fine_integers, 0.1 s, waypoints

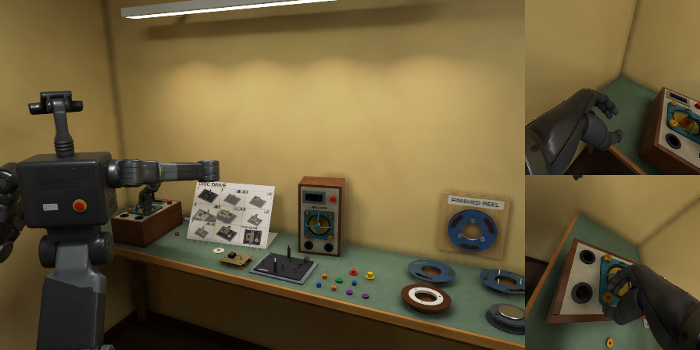R 418 -175 159, 0 -1 -100, 77 64 0, 28, tips 15 25 124, 24 68 125, 6 69 125, -10 40 62, -21 39 56. L 403 130 222, 25 -66 -71, -94 -35 0, 29, tips 15 -25 124, 24 -68 125, 6 -69 126, -10 -40 66, -21 -39 60. Base. Camera -1505 -610 836, 96 -7 -26, -8 -100 -2
41795,-17475,15859,13356,28389,-78,2789,1463,2522,12428,2394,6766,12509,605,6855,12526,-991,3999,6238,-2128,3892,5633,40265,12988,22181,20990,-14616,8700,2906,1517,-2468,12423,2364,-6831,12488,612,-6916,12580,-975,-4007,6608,-2107,-3864,5995,0,0,0

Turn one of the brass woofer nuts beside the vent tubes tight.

41818,-17579,15822,10758,29478,-57,2748,1448,2505,12430,2391,6761,12508,657,6868,12481,-998,4065,6380,-2094,3952,5767,40254,12988,22161,20988,-14570,8693,2924,1524,-2407,12421,2368,-6836,12486,610,-6922,12577,-981,-4015,6552,-2082,-3857,5998,3,49,3
